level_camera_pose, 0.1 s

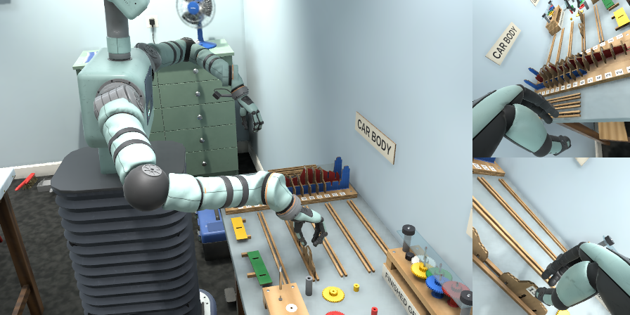R 147 689 928, 4 100 1, 99 -4 16, 13, tips 13 26 104, 18 52 106, 3 52 105. L 20 614 1508, 0 100 0, -76 0 65, 30, tips 12 -18 105, 18 -60 106, 4 -61 105. Base. Camera 751, -2 43 90, 100 5 0
R537672482504600501599496516013t500500500i500500500m500500500 L505653627500600500424500565030t500500500i500500500m500500500 B500500500

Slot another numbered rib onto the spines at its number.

R537674482504600501599496516013
